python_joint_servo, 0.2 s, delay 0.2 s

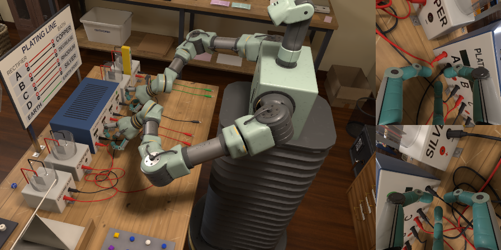R joints 75 28 -100 101 53 -93 -54, 629 -138 901, 71 -13 -69, -68 12 -72, 24, tips 0 -20 132, 17 10 133, -17 10 132. L joints 64 24 -85 100 51 -103 -60, 629 110 903, 72 13 -68, 67 12 73, 26, tips 0 20 133, 20 -11 133, -17 -10 133. Torso joints 407. Base. Camera 194 903 1829, 11 -71 -69, -98 -20 6
right.servo_j([1.313, 0.488, -1.745, 1.763, 0.931, -1.623, -0.951])
right.gripper.move(0.024)
right.move_thumb(0.000, -0.020, 0.132)
right.move_index(0.017, 0.010, 0.133)
right.move_middle(-0.017, 0.010, 0.132)
left.servo_j([1.125, 0.424, -1.476, 1.739, 0.886, -1.790, -1.053])
left.gripper.move(0.026)
left.move_thumb(0.000, 0.020, 0.133)
left.move_index(0.020, -0.011, 0.133)
left.move_middle(-0.017, -0.010, 0.133)
torso.move(0.407)
base.move(0.000, 0.000, 0.000)

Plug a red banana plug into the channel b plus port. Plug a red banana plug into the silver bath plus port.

right.servo_j([1.367, 0.432, -1.682, 1.757, 1.522, -2.148, -0.322])
right.move_thumb(0.000, -0.019, 0.133)
right.move_middle(-0.018, 0.010, 0.133)
left.servo_j([1.148, 0.379, -1.351, 1.695, 1.629, -2.573, -0.134])
left.gripper.move(0.024)
left.move_index(0.018, -0.010, 0.133)
left.move_middle(-0.017, -0.010, 0.132)
torso.move(0.408)
